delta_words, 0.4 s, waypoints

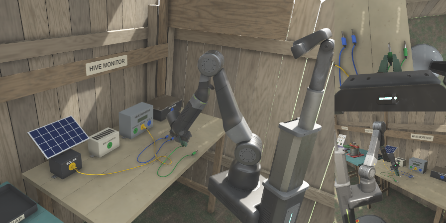R 128 779 1329, 29 87 41, 82 0 -57, 13. Base. Camera 841, 2 40 92, 100 -4 0

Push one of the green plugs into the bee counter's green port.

R left 101 up 34 near 25 ccw 27 close 12 B500500500
